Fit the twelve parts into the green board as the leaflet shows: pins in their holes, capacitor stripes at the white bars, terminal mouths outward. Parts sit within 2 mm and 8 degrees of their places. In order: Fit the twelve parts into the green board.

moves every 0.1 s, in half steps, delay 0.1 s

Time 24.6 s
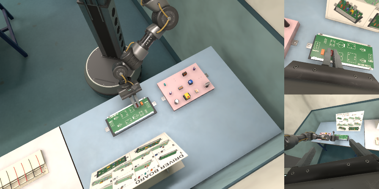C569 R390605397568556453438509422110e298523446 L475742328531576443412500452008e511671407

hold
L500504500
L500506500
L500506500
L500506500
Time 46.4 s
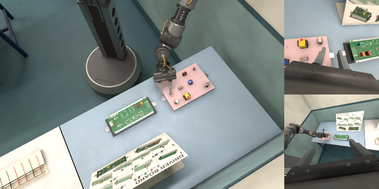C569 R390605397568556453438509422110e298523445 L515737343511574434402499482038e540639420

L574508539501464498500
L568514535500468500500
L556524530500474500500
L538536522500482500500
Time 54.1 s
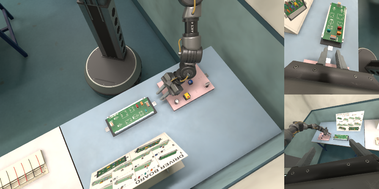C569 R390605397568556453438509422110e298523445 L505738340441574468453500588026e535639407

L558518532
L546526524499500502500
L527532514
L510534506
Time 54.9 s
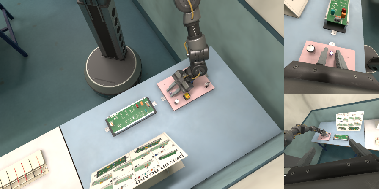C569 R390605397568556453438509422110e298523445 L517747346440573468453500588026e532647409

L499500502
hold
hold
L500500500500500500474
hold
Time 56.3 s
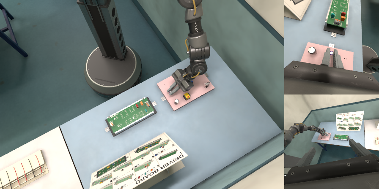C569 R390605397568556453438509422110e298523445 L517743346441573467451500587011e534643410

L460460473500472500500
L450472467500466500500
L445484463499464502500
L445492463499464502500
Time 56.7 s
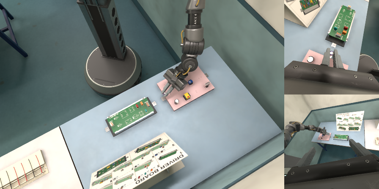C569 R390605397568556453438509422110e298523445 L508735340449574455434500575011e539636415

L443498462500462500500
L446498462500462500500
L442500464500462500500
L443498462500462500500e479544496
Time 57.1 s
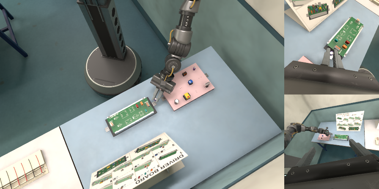C569 R390605397568556453438509422110e298523445 L496735332463573443416499554011e538639415

L442500464500462500500
L446500466501462498500
L443500462498462499500
L443500462498462499500
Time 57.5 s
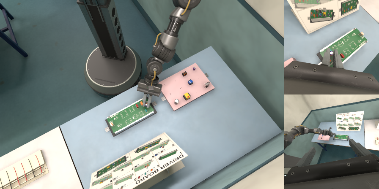C569 R390605397568556453438509422110e298523446 L484735324480574435404500529011e533649413

L445500463500462500500
L445498463500462500500
L444500465501462498500
L444500465501462498500
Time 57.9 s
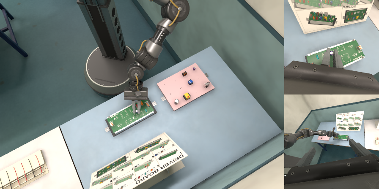C569 R390605397568556453438509422110e298523446 L473735316499573432400499501011e521661408

L444500465500462500500
L446500466500462500500
L449502468500464500500
L452504470498468499500
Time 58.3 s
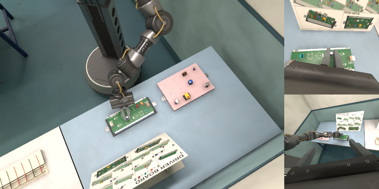C569 R390605397568556453438509422110e298523446 L461735309517574435403499474011e505671401

L458506474498472499500
L466510479500476500500
L475516484501482498500
L485520490500490500500
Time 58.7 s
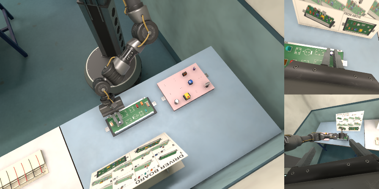C569 R390605397568556453438509422110e298523446 L453737303530574439410500456011e489675393

L493520496500496500500
L500516500
hold
hold
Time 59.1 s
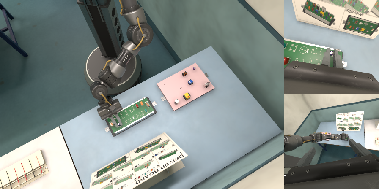C569 R390605397568556453438509422110e298523446 L452741303532573440412500453011e483675391

hold
L499502502
L499506502
L499508502
L499506502
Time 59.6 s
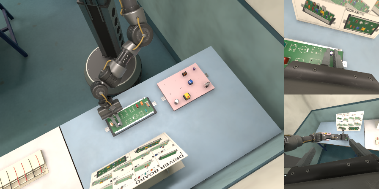C569 R390605397568556453438509422110e298523446 L452741303532574440412500453011e483676391

L498504499
L500504500
L500504500
hold
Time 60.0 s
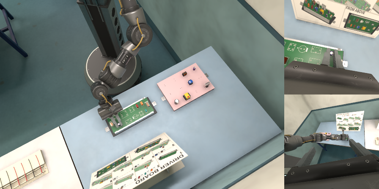C569 R390605397568556453438509422110e298523446 L451742303532573440412500453011e482676391

hold
L500504500
hold
hold
L502502501
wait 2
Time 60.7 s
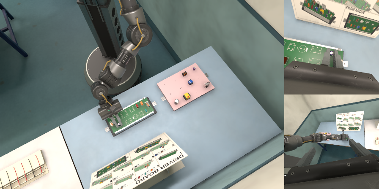C569 R390605397568556453438509422110e298523446 L451743303532573440412500453011e482676391

L502498501
L502498501
L502500501
L500502500
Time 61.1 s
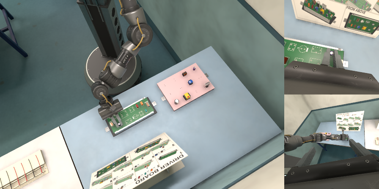C569 R390605397568556453438509422110e298523446 L452743303532574440412500453011e483676391

hold
hold
hold
L500502500
L500504500500500500510
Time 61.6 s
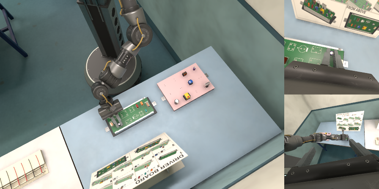C569 R390605397568556453438509422110e298523446 L452743303532574440412500453011e482676391

L500504500500500500506
hold
hold
L501496503
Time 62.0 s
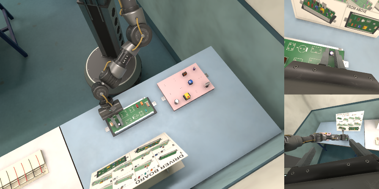C569 R390605397568556453438509422110e298523446 L452744303532574440412500453017e482676391

L506476506500496500500
L518460513500492500500
L545464533500480500500
L576480557500468500510
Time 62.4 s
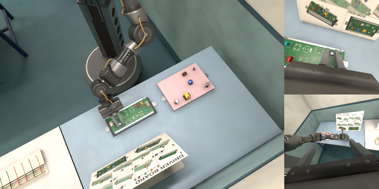C569 R390605397568556453438509422110e298523446 L454738305534574441414500449017e485675392

L593494570500462500500
L595500571500460500500
L595502571501460498500
L595500571501458498500
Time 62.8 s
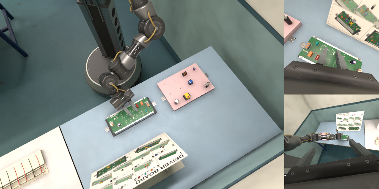C569 R390605397568556453438509422110e298523446 L473737319548574453431499428027e496676399

L592500572501458498500
L592500572500460500500
L595502571500460500500
L594502573501460498500
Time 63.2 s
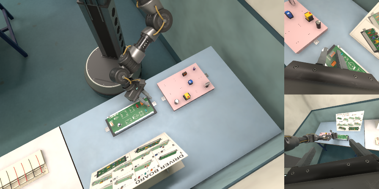C569 R390605397568556453438509422110e298523446 L492737334560574469454499411027e505676409

L590500570501460498500
L590500570500460500500
L590500570500460500500
L590500570501460498500e521496542
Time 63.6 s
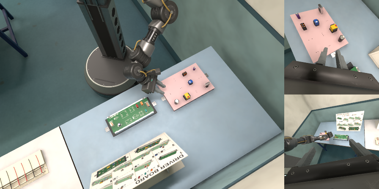C569 R390605397568556453438509422110e298523446 L512737349566574488482500402027e511677420

L590500570501460498500e518496539
L592500572501460498500e516500543
L591500573500460500500e513502543
L588500571500462500500
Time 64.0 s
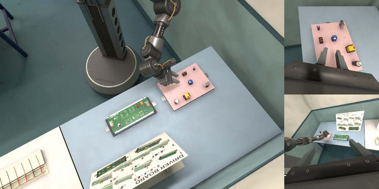C569 R390605397568556453438509422110e298523445 L531737365567574507511500401027e515677430

L584502569501462498500
L582504565501464498500
L571514556501468498500
L559524546500474500500
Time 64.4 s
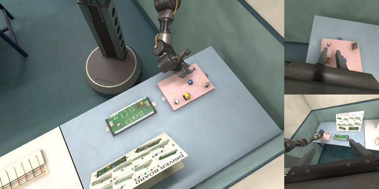C569 R390605397568556453438509422110e298523446 L549738379562574525538500407027e516677438

L535534527500484500500
L516540512501492498500
L503536502
L500526500
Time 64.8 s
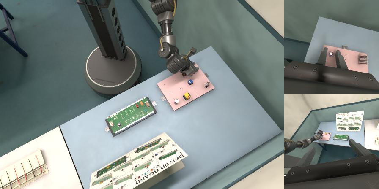C569 R390605397568556453438509422110e298523446 L556745385559574532548500412027e512680438

L498514499
hold
hold
hold
hold
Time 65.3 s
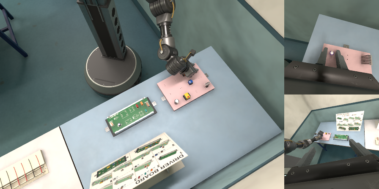C569 R390605397568556453438509422110e298523446 L556748385559574532547500412027e510682437

L501498498500500500492
L501498498500500500473
hold
hold
hold
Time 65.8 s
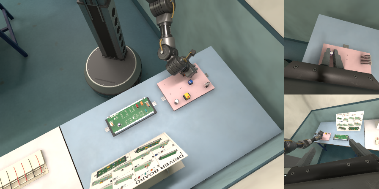C569 R390605397568556453438509422110e298523446 L556748384559574532547500412011e510682437

L500496500
L500486500
L498474499500502500500
L490460494500508500500
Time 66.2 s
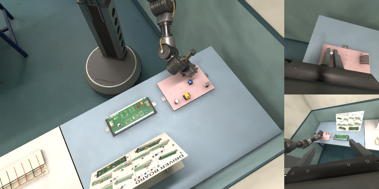C569 R390605397568556453438509422110e298523446 L556746384559574532547500412011e511681437

L481454488500516500500
L472456480500524500500
L462464474500530500500
L457478471500536500500
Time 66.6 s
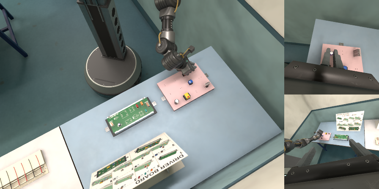C569 R390605397568556453438509422110e298523445 L551737381563574523535500406011e516677441

L455488470500538500500
L455494467499538502500
L454498469499538502500
L454502469500538500500
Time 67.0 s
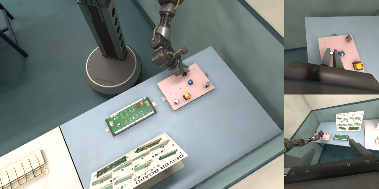C569 R390605397568556453438509422110e298523445 L542734374567574505508500400011e520674443

L454500469500538500500
L452500468499538502500
L454500469499540502500
L454500469500540500500
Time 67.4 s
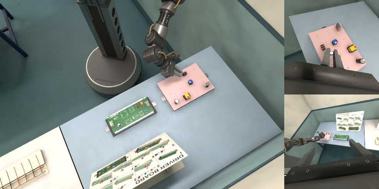C569 R390605397568556453438509422110e298523446 L532734368566574486480500402011e523672443

L452500470502538501500
L452500468500538500500
L452500468500538500500
L452498468500540500500e504494493
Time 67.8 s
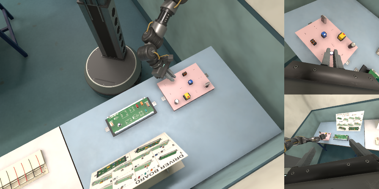C569 R390605397568556453438509422110e298523446 L522734361560574469453500412011e526668441

L451500469501538503500
L451502472499538502500
L454500469498538499500
L454500469500538500500
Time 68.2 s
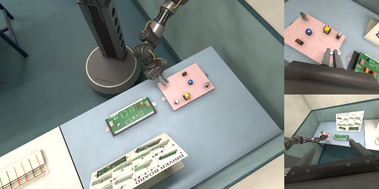C569 R390605397568556453438509422110e298523445 L512734354548574453430500428011e527667439

L451498469499538502500
L450500471499538502500
L452498470500538500500
L451500469502540501500
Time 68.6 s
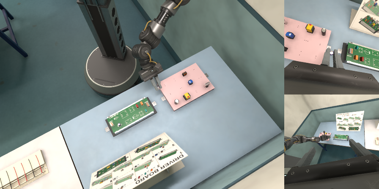C569 R390605397568556453438509422110e298523445 L502734348534574442413500450011e528666437

L451500472502540501500
L451500472500538500500
L452500470499538502500
L451500472499538502500
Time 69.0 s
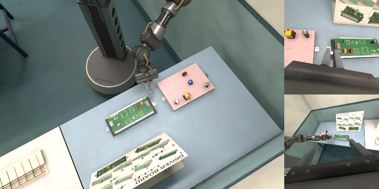C569 R390605397568556453438509422110e298523445 L491734341516574435403501476011e528665434

L450498471500538500500
L450500471500540500500
L452500470502540501500
L452500470502538501500
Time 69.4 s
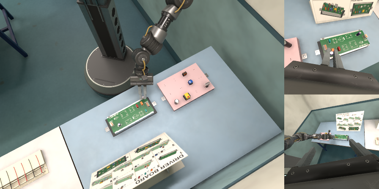C569 R390605397568556453438509422110e298523446 L481735335497574433400501505011e528664428

L451498472502538501500
L450498474499538502500
L453498473499538502500
L451500472500538500500
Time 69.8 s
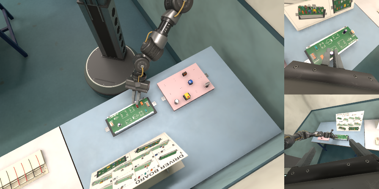C569 R390605397568556453438509422110e298523446 L471734329478574436405500532011e526663421

L451498472500538500500
L451500472500538500500
L453498473500538500500
L453500473502538501500
